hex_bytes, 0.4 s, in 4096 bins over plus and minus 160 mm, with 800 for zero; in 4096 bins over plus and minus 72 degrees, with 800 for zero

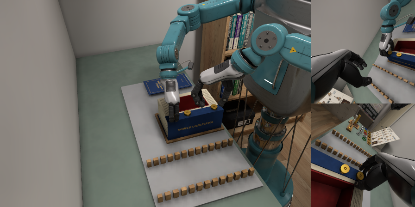R 34 621 684, 0 100 0, -2 0 -100, 35, tips 15 21 125, 23 72 126, 6 71 125. L 132 437 527, 0 100 0, 99 0 -16, 35, tips 16 -22 124, 24 -72 126, 7 -72 125. Base. Camera 748, -3 64 77, 100 5 0

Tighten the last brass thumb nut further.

8018088088077F457CA15800800800800800800800800800800800800800800800A1D800800800800800800800800800800800800
